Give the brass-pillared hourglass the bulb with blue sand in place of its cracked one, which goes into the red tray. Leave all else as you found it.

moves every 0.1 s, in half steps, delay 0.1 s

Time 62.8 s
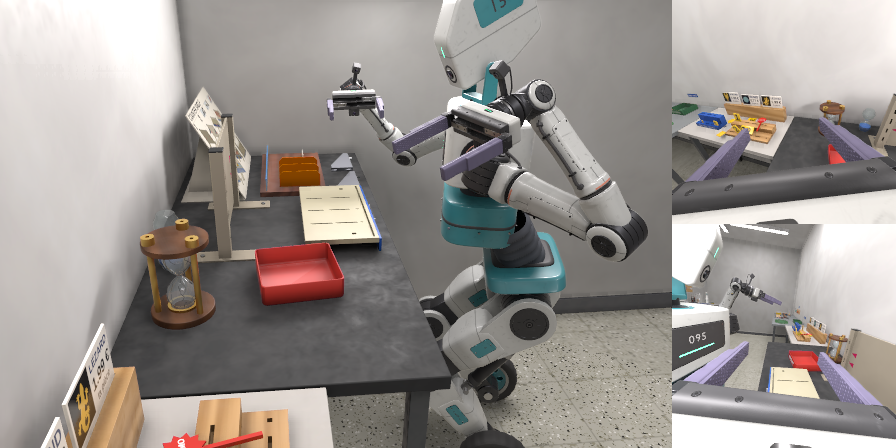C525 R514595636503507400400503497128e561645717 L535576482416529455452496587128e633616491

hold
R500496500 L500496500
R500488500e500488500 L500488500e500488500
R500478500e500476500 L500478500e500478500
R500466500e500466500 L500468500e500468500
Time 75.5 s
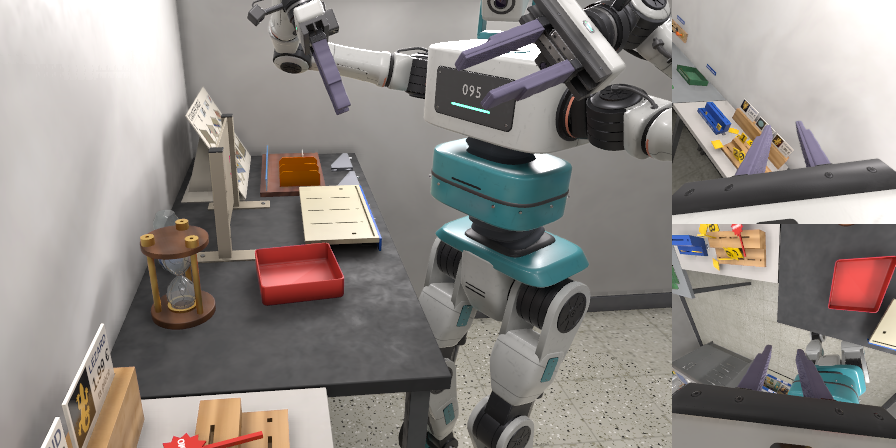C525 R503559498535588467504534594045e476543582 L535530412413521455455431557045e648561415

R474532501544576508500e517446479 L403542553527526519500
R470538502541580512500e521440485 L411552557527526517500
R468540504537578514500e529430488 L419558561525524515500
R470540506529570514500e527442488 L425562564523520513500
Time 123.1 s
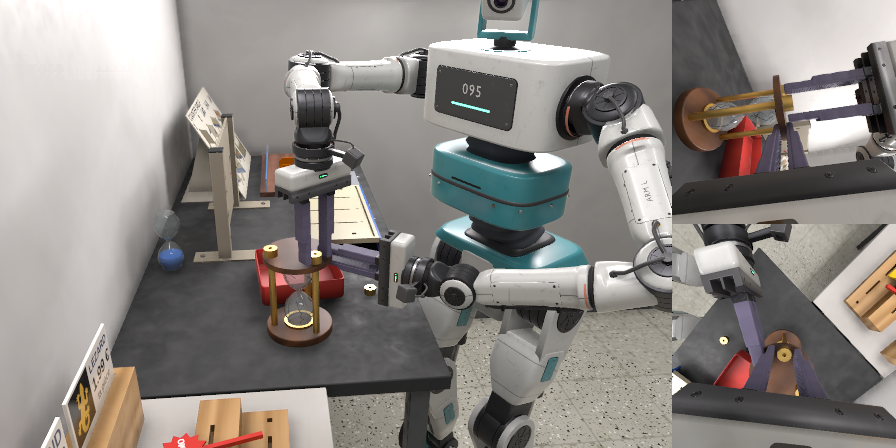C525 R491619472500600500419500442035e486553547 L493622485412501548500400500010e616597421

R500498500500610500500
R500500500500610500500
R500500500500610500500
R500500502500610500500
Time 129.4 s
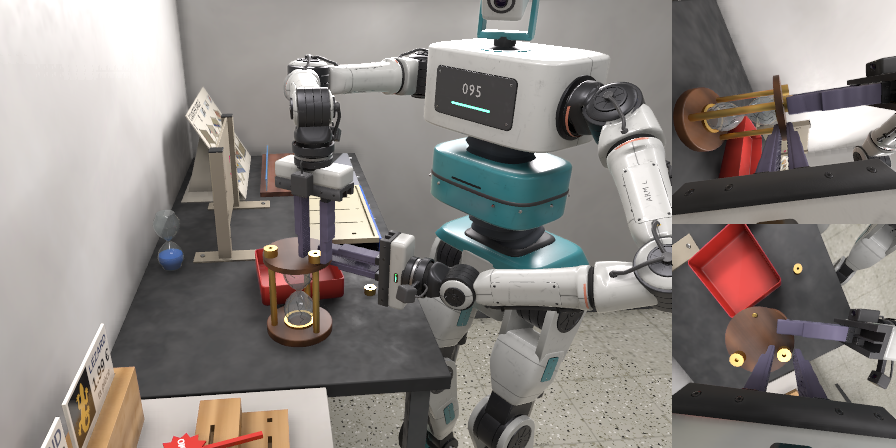C525 R491619472500600500580500440035e485555547 L493622485412500548500400500010e616597421

R500500500500610500500
R500498500500610500500
R500498500500610500500
R500500500500610500500
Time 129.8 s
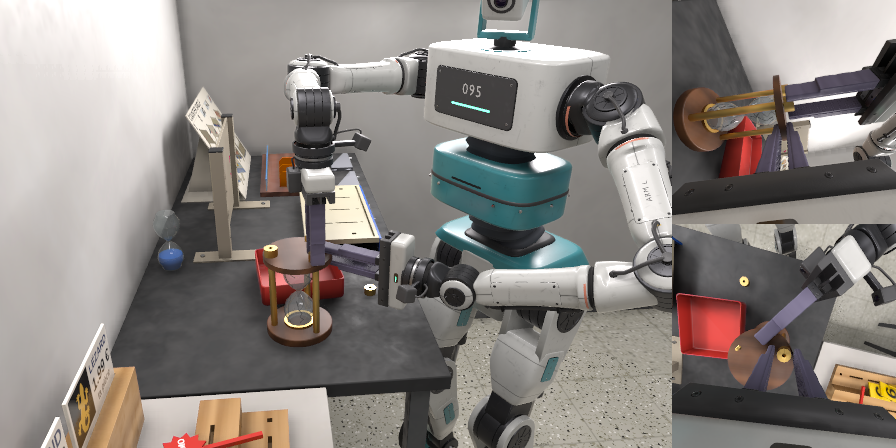C525 R491619472500600500509500400035e485554547 L493622485412500548500400500010e616597421

R500500500500610500500e500488502
R500500500500610500500
R500500502500610500500
R500500500500610500500
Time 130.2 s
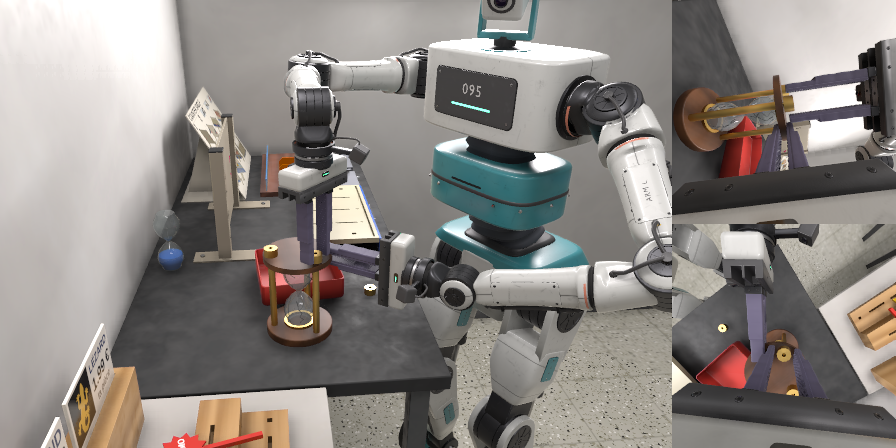C525 R491619472500600500432500426035e486553547 L493622485412500548500400500010e616597421

R500498500500610500500
R502500500500610500500
R500500500500610500500
R500500500500608500500
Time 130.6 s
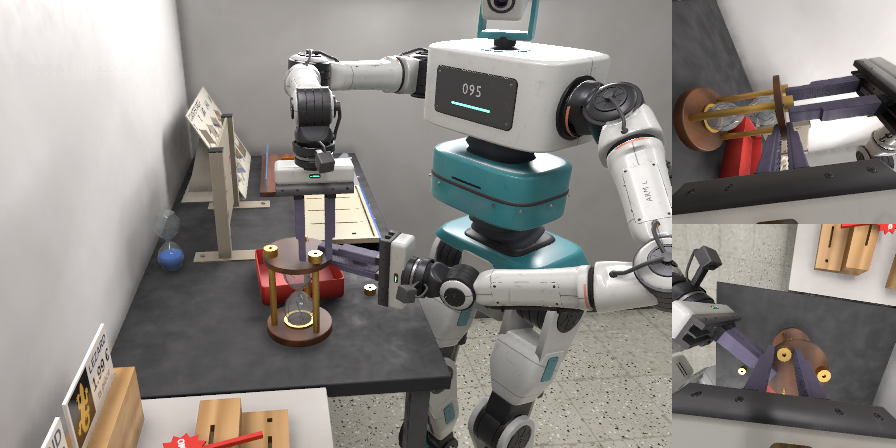C525 R491619472500600500400500501035e486552547 L493622485412500548500400500010e616597421

R500500500500608500500
R500500502500610500500
R500500502500610500500
R500500500500610500500
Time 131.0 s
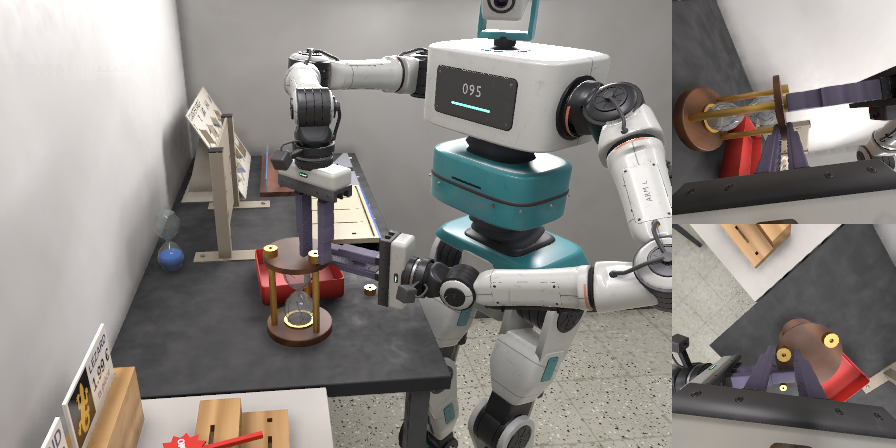C525 R491619472500600500433500574035e486551547 L493622485412500548500400500010e616597421

R500500500500610500500
R502500500500610500500
R502500500500610500500
R500500500500610500500
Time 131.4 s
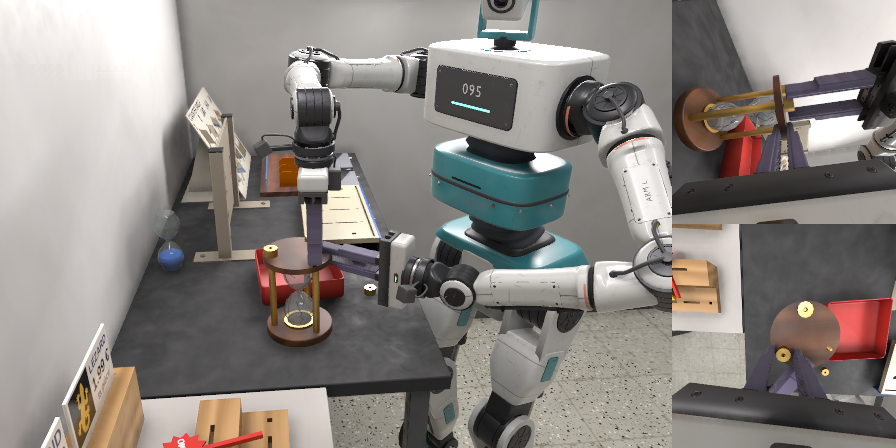C525 R491619472500600499510501599035e485551547 L493622485412500548500400500010e616597421

R500498500502610500500
R500498500502608500500
R500500500500600500500
R500500502500564500500
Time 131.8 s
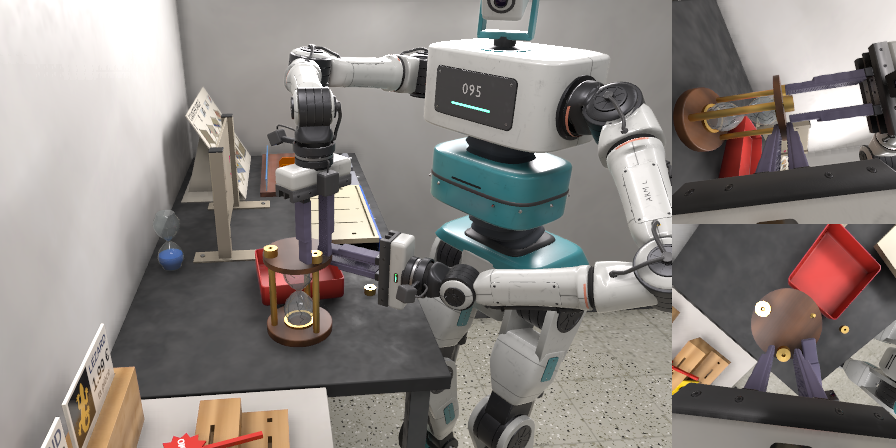C525 R491619472500600500580500560035e486549547 L493622485412500548500400500010e616597421

R500500502
hold
R500500500500500500465
hold
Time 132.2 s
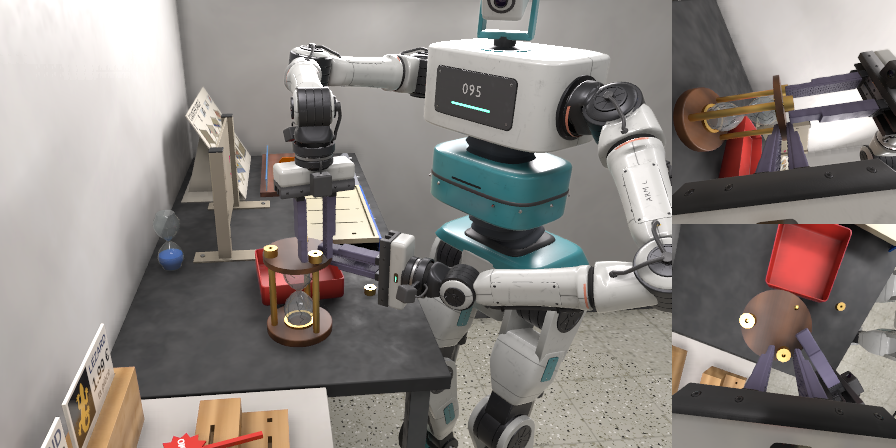C525 R491619472500600500594500535035e486549547 L493622485412500548500400500010e616597421

hold
hold
hold
hold
hold
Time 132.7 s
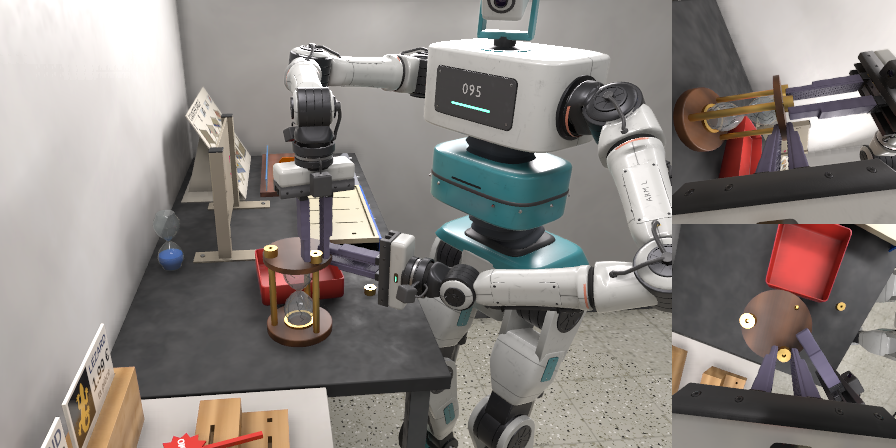C525 R491619472500600500594500535024e486549547 L493622485412500548500400500010e616597421

hold
R500500500500454500500
R500500500500406500500
R502500500500390500500
R502500500500390500500
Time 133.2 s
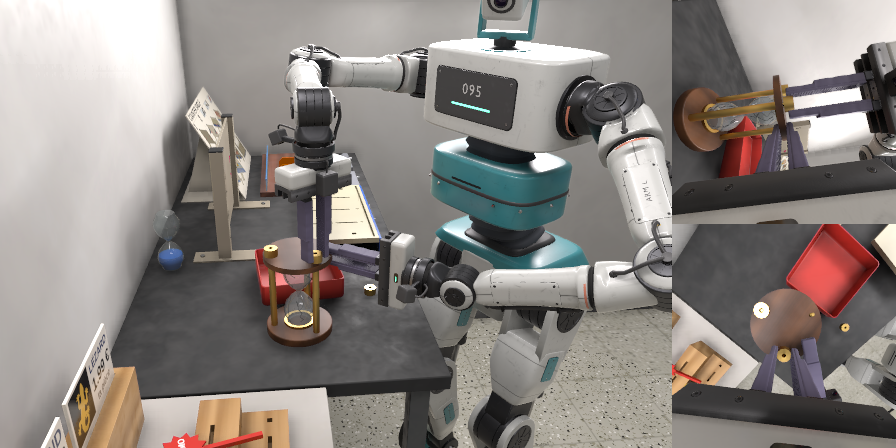C525 R491619472500600500569500572024e486550547 L493622485412500548500400500010e616597421

R502500502500390500500
R502500502500392498500
R502500502500390498500
R502500502500390500500
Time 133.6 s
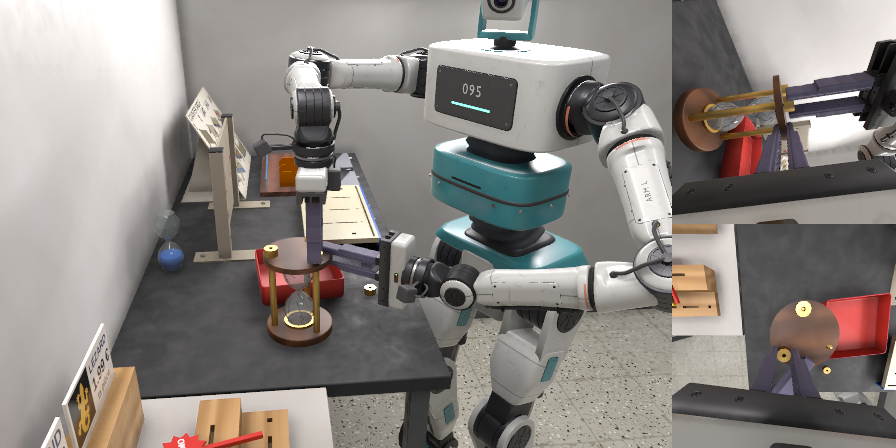C525 R491619472500600500494500600024e486551547 L493622485412500548500400500010e616598421

R502500502500390500500
R500500502500390500500
R500500502500390500500
R500500502500390500500
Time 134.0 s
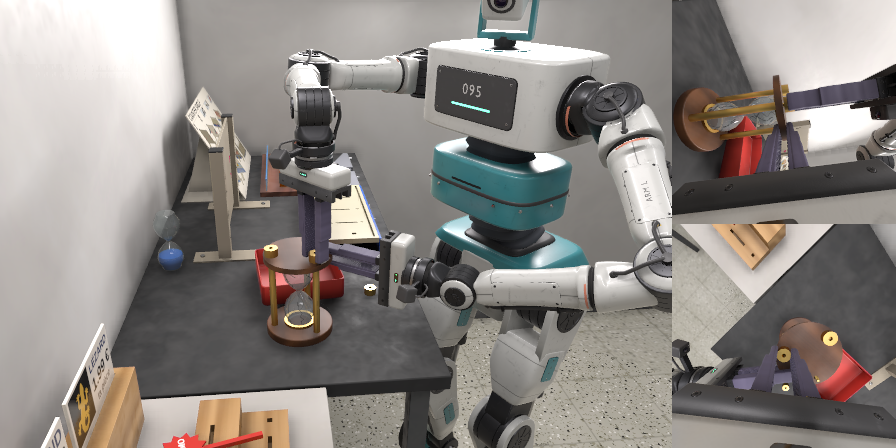C525 R491618472500600500422500562024e486552547 L493622485412500548500400500010e616598421

R500500502500390500500
R500500502500390500500
R500500502500390500500
R500500502500390500500
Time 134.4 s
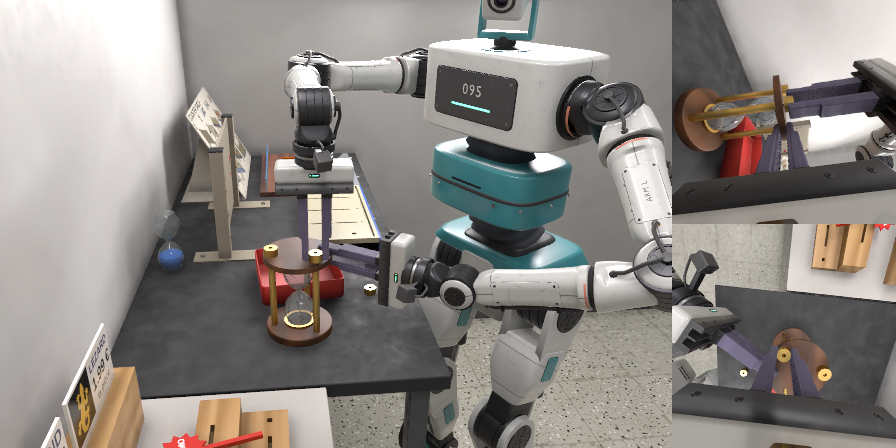C525 R491618472500600500401500484024e485553547 L493622485412500548500400500010e616597421

R500500502500390500500
R500500502500390500500
R500500502502390500500
R498500502502390500500
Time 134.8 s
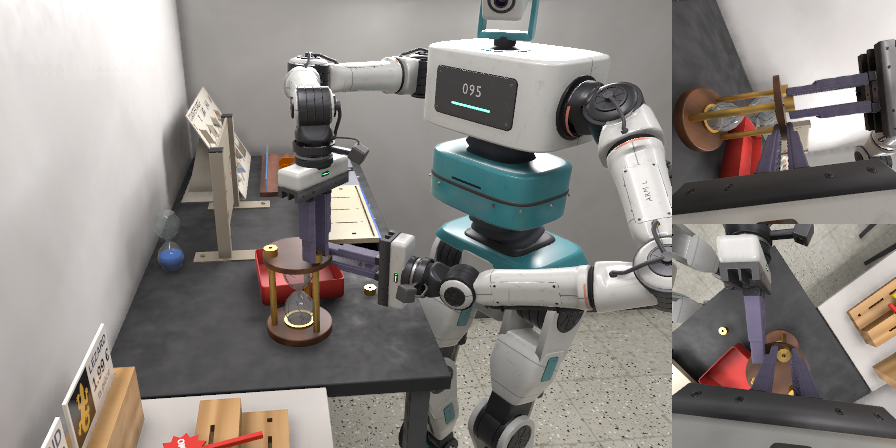C525 R491618472500600500445500416024e485554547 L493622485412500548500400500010e616597421

R498500502500390500500
R498500502500390500500
R500500500500390500500
R500500500500390500500
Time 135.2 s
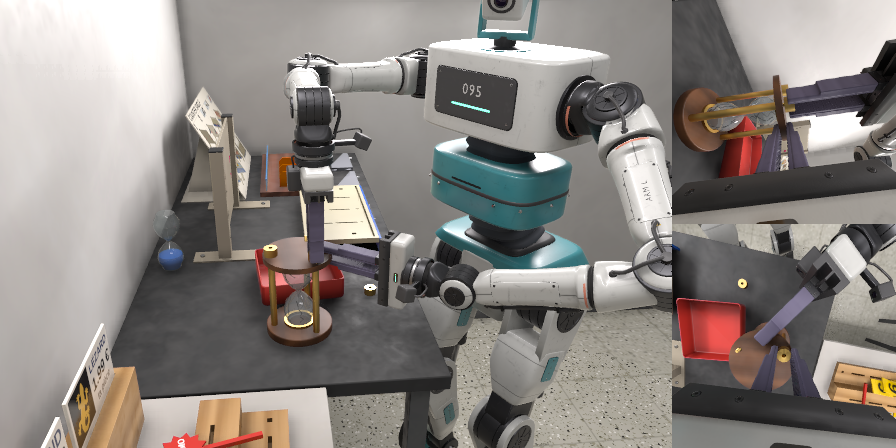C525 R491618472500600500526500403024e485554547 L493622485412500548500400500010e616597421

R500500500500390500500 L500498500
R500500500500392500500
R500500500500392500500
R500500500500398500511
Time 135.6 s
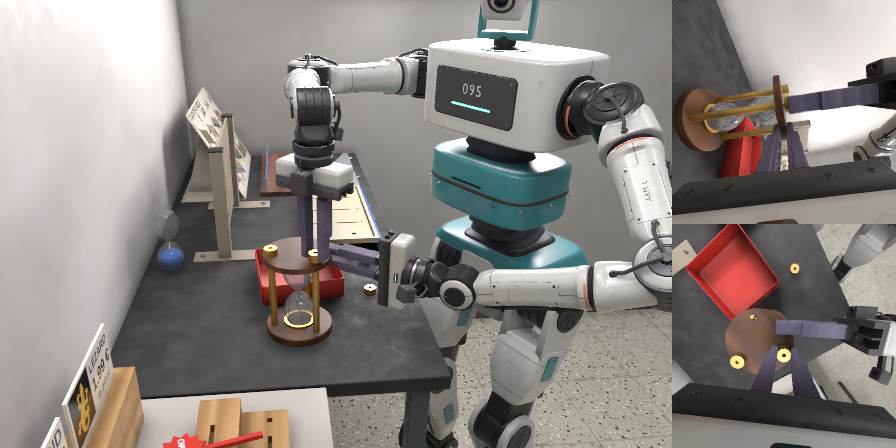C525 R491618472500600500588500453024e485555547 L493622485412500548500400500010e616597421

R500500500500436500500
R500500500500478500500
hold
hold
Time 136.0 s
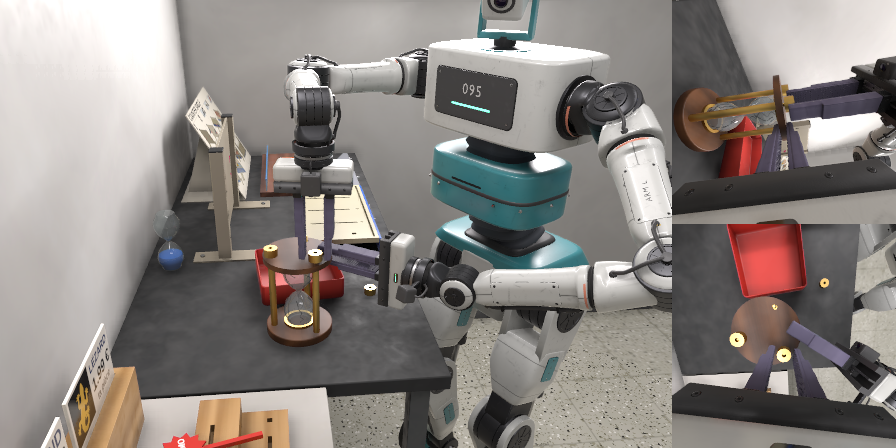C525 R491618472500600500600500490035e485555547 L493622485412500548500400500010e616597421

hold
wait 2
R500500500500546500500
R500500500500592500500
R500500500500608500500
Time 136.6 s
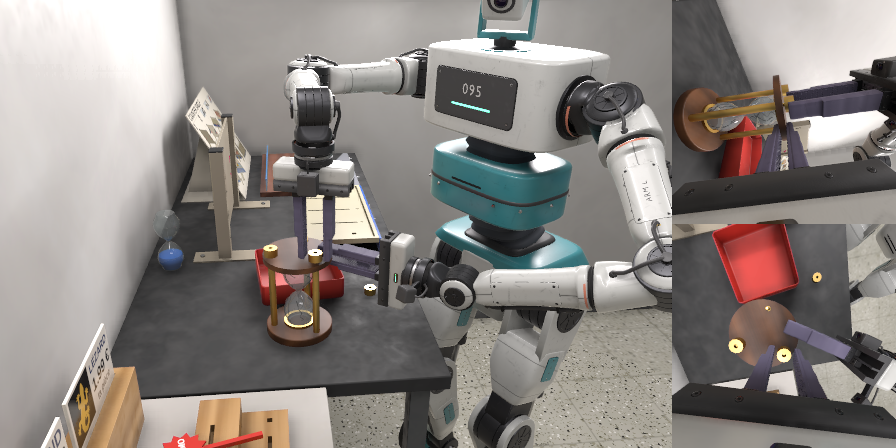C525 R491618472500600500594500467035e485555547 L493622485412500548500400500010e616597421

R500500500500610500500
R500500500500610500500
R500500500500610500500
R500500500500610500500
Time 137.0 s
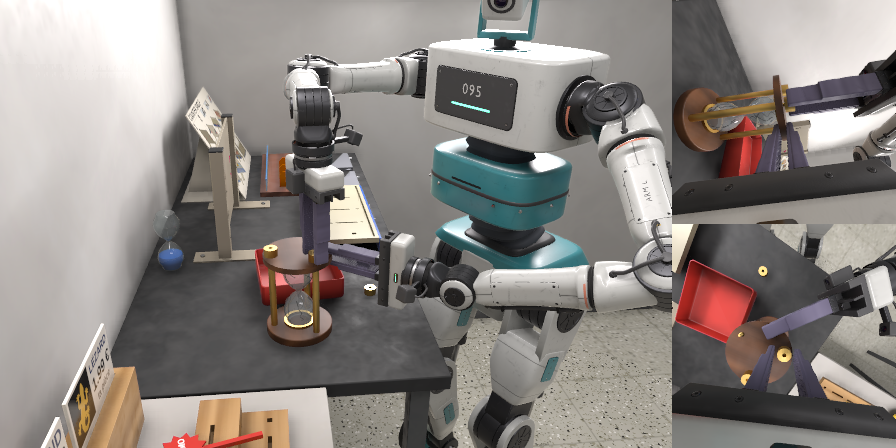C525 R491618472500600500539500408035e485555547 L493622485412500548500400500010e616597421

R500500500500610500500
R500498500500610500500e500488502
R500498500500610500500
R502500500500610500500
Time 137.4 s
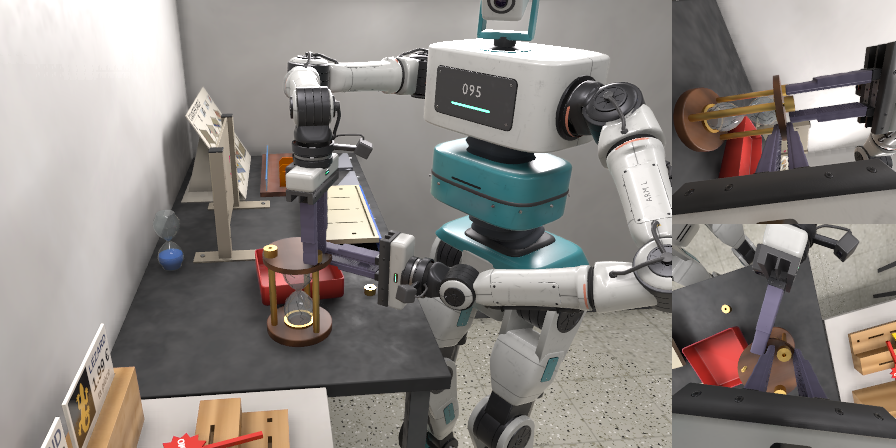C525 R491618472500600500458500409035e485553547 L493622485412500548500400500010e616597421

R502500500500610500500
R500500500500610500500
R500500500500610500500
R500500500500610500500
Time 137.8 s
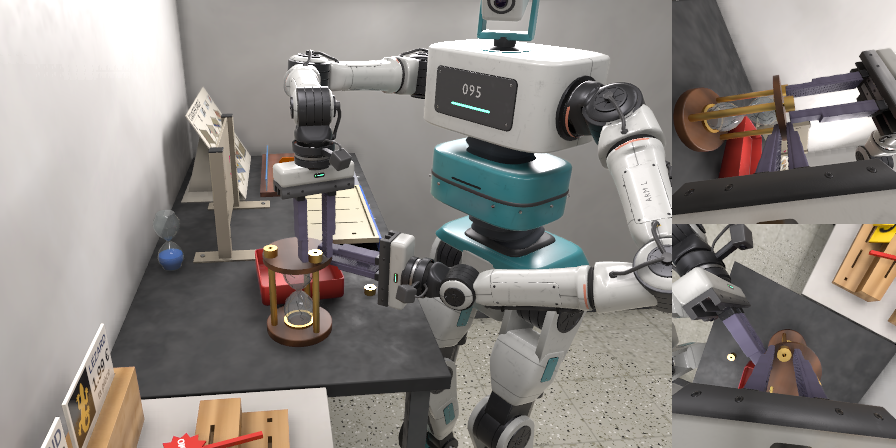C525 R491618472500600500405500470035e485552547 L493622485412500548500400500010e616598421

R500500500500608500500
R500500500500608500500
R500500500500610500500
R500500500500610500500
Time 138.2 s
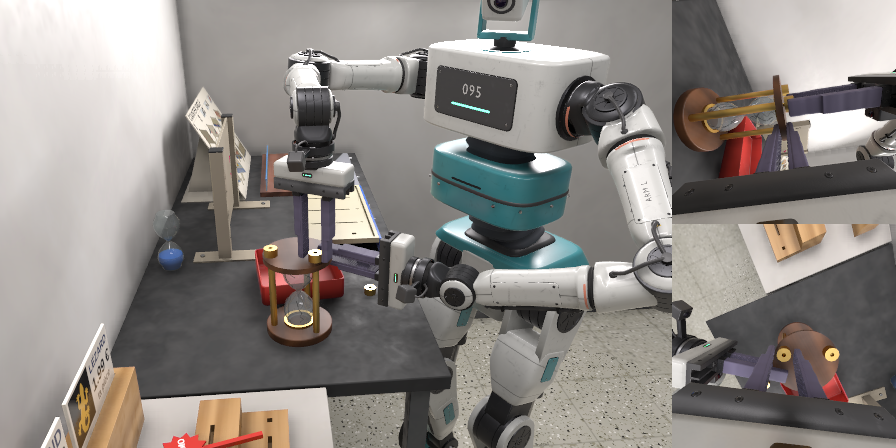C525 R491618472500600500413500550035e486552547 L493622485412500548500400500010e616598421

R500500502500610500500
R500500502500610500500
R500500500500610500500
R500498500502610500500
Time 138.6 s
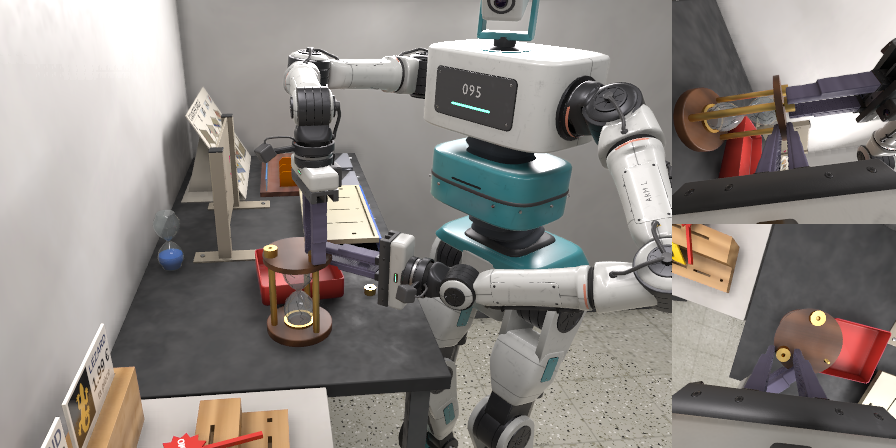C525 R491618472500600499479501598035e485551548 L493622485412500548500400500010e616598421

R502498500502610500500
R502500500500610500500
R500500500500610500500
R498500500500608500500
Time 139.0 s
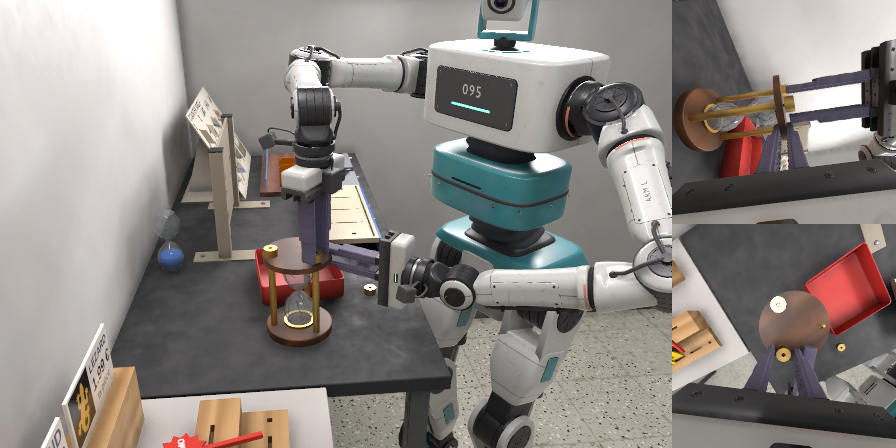C525 R491618472500600500559500581035e486550547 L493622485412500548500400500010e616598421

R500500500500598500500
R500500500500562500500
hold
hold
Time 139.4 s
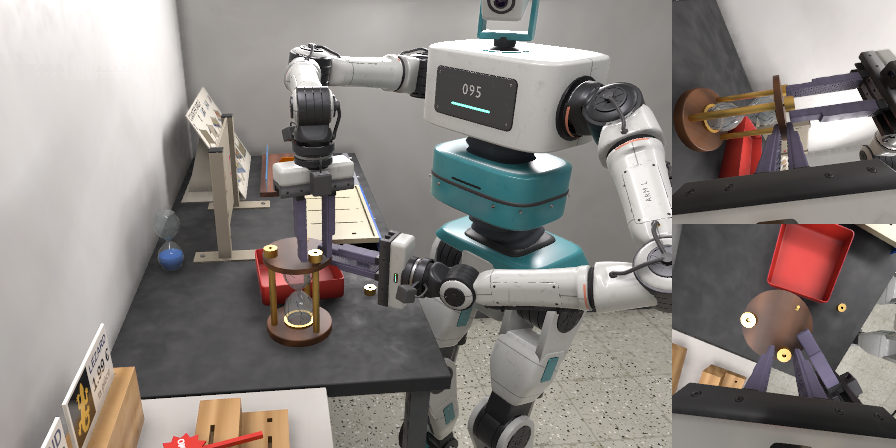C525 R491618472500600500593500535035e486549547 L493622485412500548500400500010e616598421

R502500500500500500465
hold
hold
hold
hold
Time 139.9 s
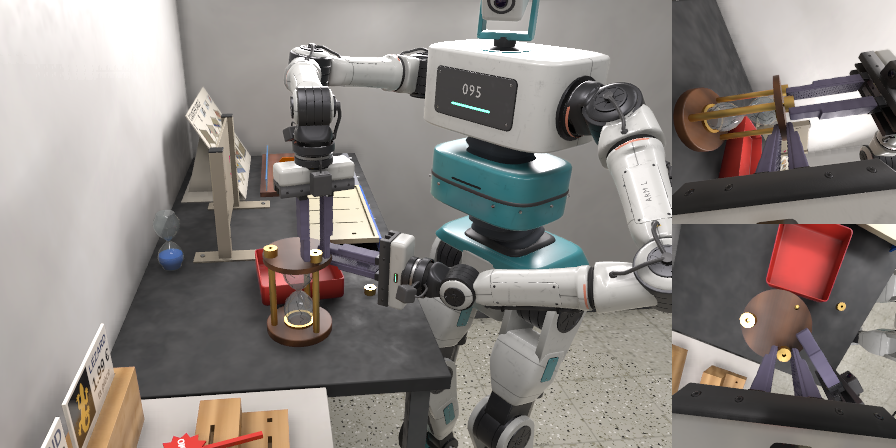C525 R491618472500600500594500535025e486549547 L493622485412500548500400500010e616598421

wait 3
R500500502500452500500
R500500502500406500500
R500500500500392500500
R500500500500392500500
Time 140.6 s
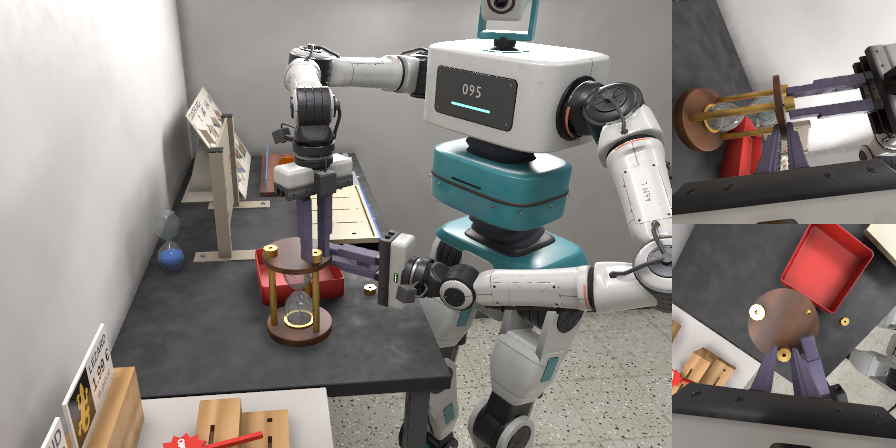C525 R491618472500600500576500565024e486550547 L493622485412500548500400500010e616598421

R500500500500390500500
R500500500500390500500
R500500500500390500500
R500500502500390500500
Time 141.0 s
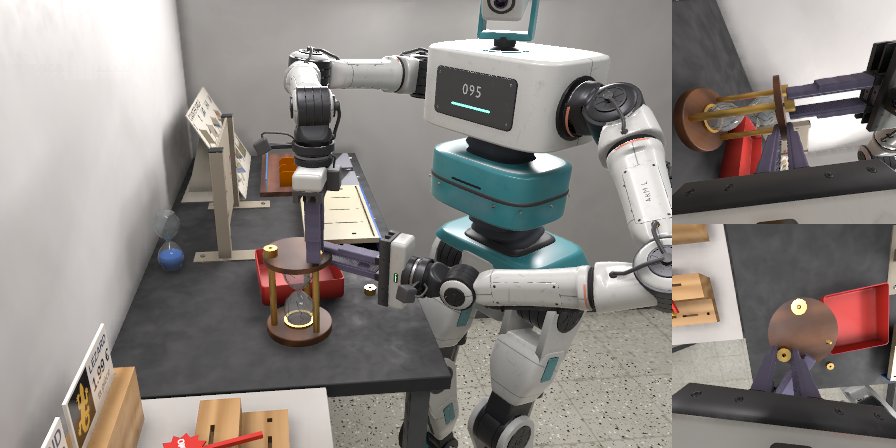C525 R491618472500600500503500600024e486551547 L493622485412500548500400500010e616598421

R500500502500390500500
R500500502500390500500
R500500502500390500500
R500500500500390500500
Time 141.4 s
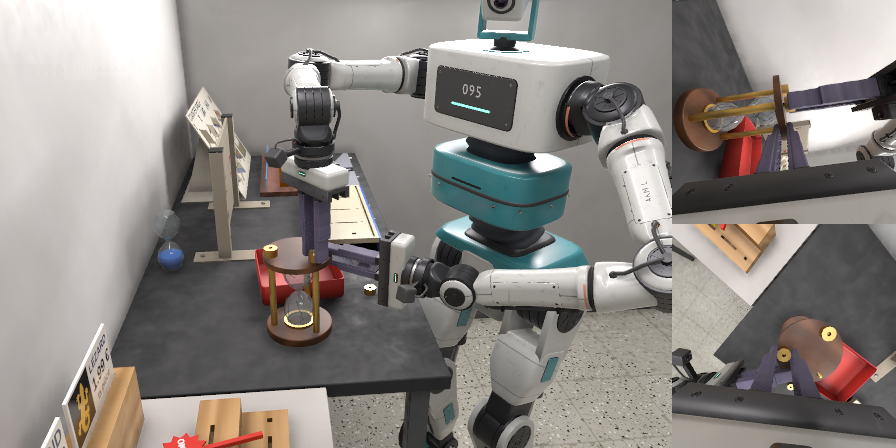C525 R491618472500600500428500570024e486552547 L493622485412500548500400500010e616598421

R500500500500390500500
R500500502500390500500
R500500502500390500500
R500500502500390500500
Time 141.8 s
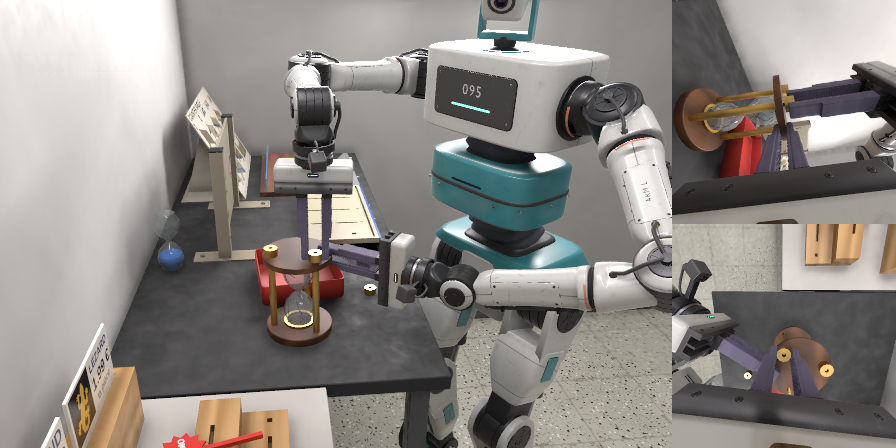C525 R491618472500600500400500493024e486553547 L493622485412500548500400500010e616598421

R500500502500390500500
R500500502500390500500
R500500500500390500500
R500500500500390500500
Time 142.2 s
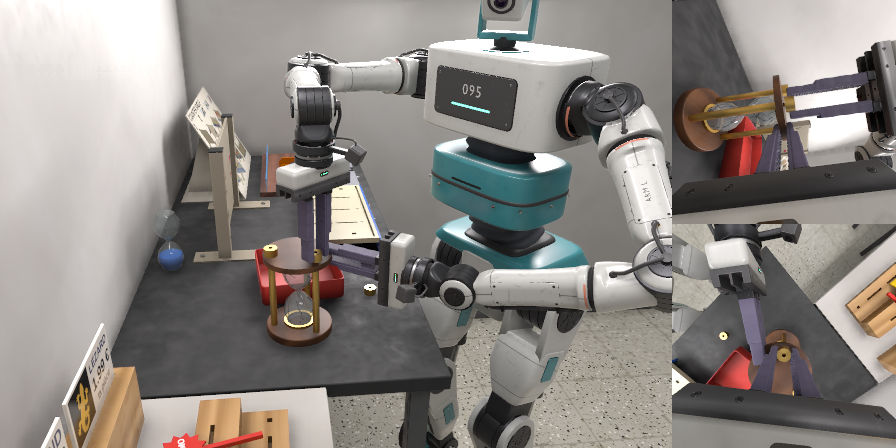C525 R491618472500600500438500422024e485554547 L493622485412500548500400500010e616598421

R500500500500390500500
R500500500500390500500
R500500500500390500500
R500500500500390500500
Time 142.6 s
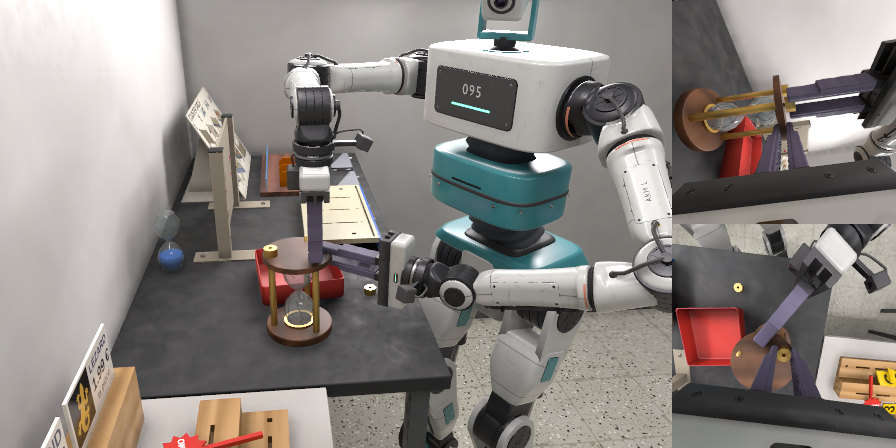C525 R491618472500600500516500401024e485554547 L493622485412500548500400500010e616598421

R500500500500392500500
R500500500500392500500
R500500500500394502500
R500500500500402502500
